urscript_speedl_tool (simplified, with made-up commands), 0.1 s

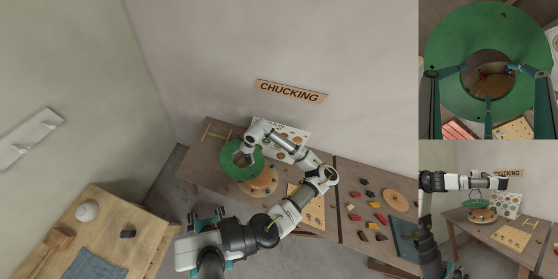R 215 864 386, 0 100 1, 99 0 11, 108, tips 0 -61 201, 52 30 201, -51 30 201. Base. Head -10 58. Camera 1007, 0 85 53, 100 0 0

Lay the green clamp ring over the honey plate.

speedl(in_tool([-0.148, 0.160, 0.002, 0.00, 0.00, 0.00]), a=5)
rq_move(0)
set_thumb([0.000, 0.000, 0.000])
set_index([0.000, 0.000, 0.000])
set_middle([0.000, 0.000, 0.000])
set_base([0.000, 0.000, 0.00])
set_head([0.00, 0.00])
